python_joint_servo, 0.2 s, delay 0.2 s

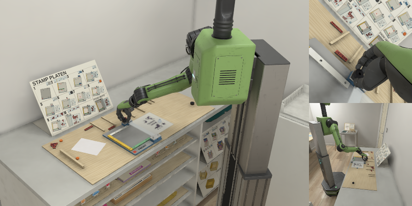R joints -18 42 89 -51 60, 366 -505 53, -3 -15 -99, 75 -66 8, 20, tips 14 31 124, 24 66 125, 6 65 125, -10 40 65. Torso joints 856. Base. Camera 425 1130 1067, -11 -87 -49, -99 12 2
arm.servo_j([-0.307, 0.729, 1.562, -0.883, 1.043])
arm.gripper.move(0.020)
arm.move_thumb(0.014, 0.031, 0.124)
arm.move_index(0.024, 0.066, 0.125)
arm.move_middle(0.006, 0.065, 0.125)
arm.move_ring(-0.010, 0.040, 0.065)
torso.move(0.856)
base.move(0.000, 0.000, 0.000)

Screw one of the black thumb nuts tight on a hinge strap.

arm.servo_j([-0.135, 0.651, 1.490, -1.279, 1.514])
arm.gripper.move(0.004)
arm.move_thumb(0.017, 0.045, 0.120)
arm.move_index(0.023, 0.060, 0.124)
arm.move_middle(0.006, 0.058, 0.123)
arm.move_ring(-0.010, 0.040, 0.061)
